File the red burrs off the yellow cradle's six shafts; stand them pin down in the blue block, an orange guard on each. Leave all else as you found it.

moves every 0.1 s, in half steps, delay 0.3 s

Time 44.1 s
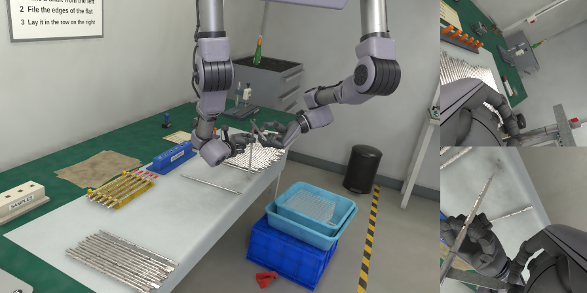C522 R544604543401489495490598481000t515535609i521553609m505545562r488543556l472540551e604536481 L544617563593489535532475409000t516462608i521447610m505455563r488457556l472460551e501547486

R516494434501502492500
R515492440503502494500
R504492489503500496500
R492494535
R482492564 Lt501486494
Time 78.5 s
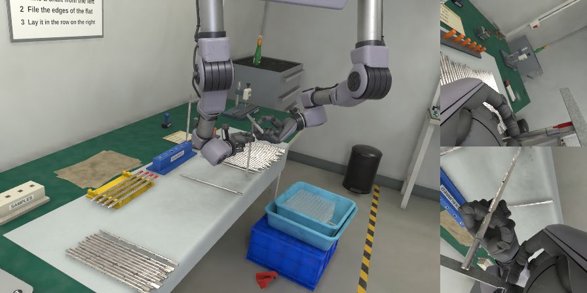C522 R542601548406473480477595482000t516536609i521554610m505545562r488543556l472540551e606542493 L543617566591490539536474410000t515463608i521447610m505455562r488457556l472460550e501547488

R513504494
R518506469
R523506453
R520504459 L499506496
R506502491
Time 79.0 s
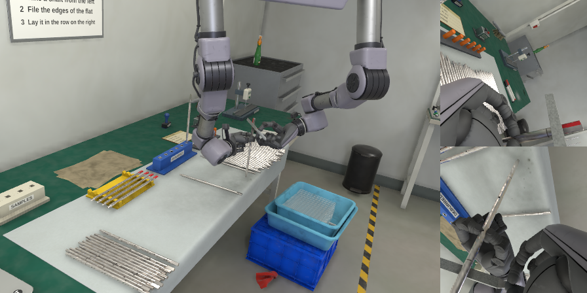C522 R545606548406474479478596484000t516536609i521554610m505545562r488543556l472540551e607543497 L544617566591490539536474410000t515463609i521447610m505455562r488457556l472460550e501547488

R491498525
R482494545
R482494542
R496498509 L499506496498500500500
R513504476
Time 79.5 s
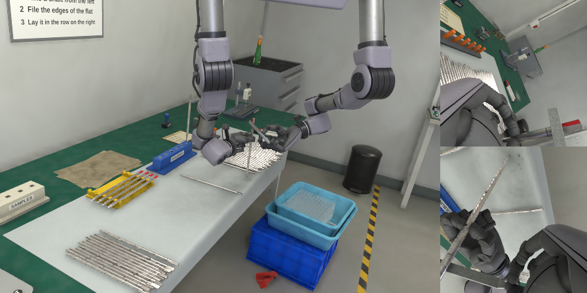C522 R546606546406474479478596483000t516536609i521554610m505545562r488543556l472540551e609542494 L544617566591490539536474410000t515463608i521447610m505455562r488457556l472460550e501547488

R523506453 L499506494
R520504459
R506502489
R491498525
R482494545
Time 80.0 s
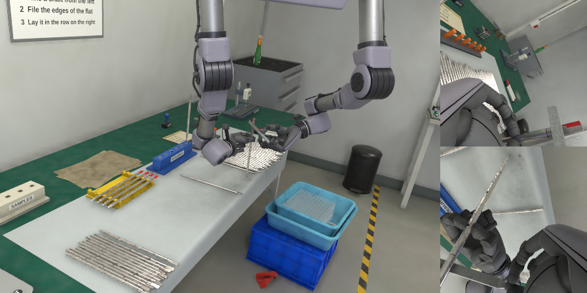C522 R547606544406474479478596483000t516536609i521554610m505545562r488543556l472540551e609542494 L544617566591490539536474410000t515463608i521447610m505455562r488457556l472460550e501547488

R485496540
R499500508
R511502475
R521506453
R520506455500502498500t504518489i499484489
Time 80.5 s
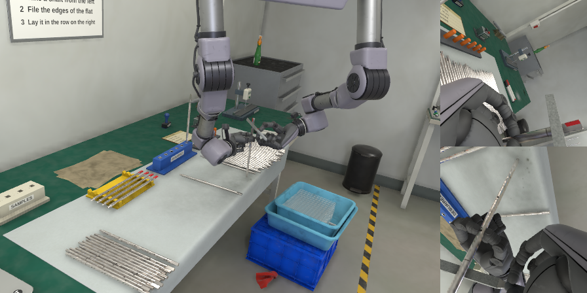C522 R545606550406475479478596484000t516536609i521554610m505545562r488543556l472540551e607543497 L544617566591490540536474410000t515463608i521447610m505455562r488457556l472460550e501547488

R503500472504506489500
R488494490510512479500
R488488498510516479500
R502486502507516485500
R500488522503512492500
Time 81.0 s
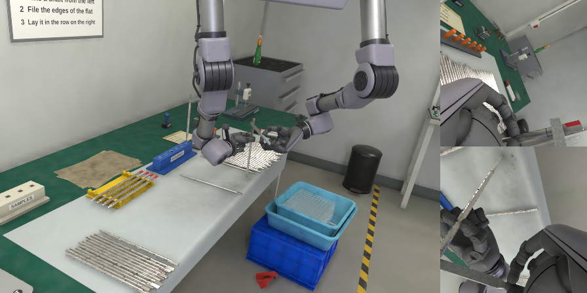C522 R547606541404480480483598486000t516536609i521554610m505545562r488543556l472540551e609540490 L544617566591490539536474410000t515463608i521447610m505455562r488457556l472460550e501547488

R488490547
R478492563 Li499518482
R482492556
R498498512
R514504466
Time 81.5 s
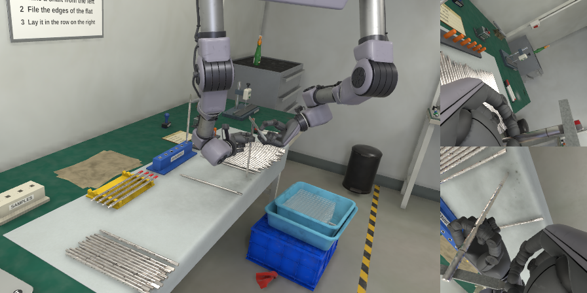C522 R544604548401490489491599492000t515536609i521554610m505545562r488543556l472540551e605538484 L544617566591490539536474410000t515463608i521447610m505455562r488457556l472460550e501547488

R524510437
R521508443
R504502487
R490496535
R481492562
